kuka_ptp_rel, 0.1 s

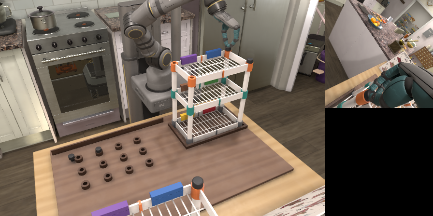R joints 65 44 127 91 -59 83 34, 430 113 306, 1 0 -100, 96 29 1, 2, tips 13 31 104, 20 46 105, 5 45 103. Torso joints 475. Base. Camera 1145 -474 663, -75 33 -57, 43 90 -3

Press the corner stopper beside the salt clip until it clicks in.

PTP_REL {A1 0.19, A2 0.20, A3 -0.06, A4 0.41, A5 -0.09, A6 -0.25, A7 0.06}
GRIP(0.0)
SET_index({index_x 0.1, index_y -1.0, index_z -0.1})
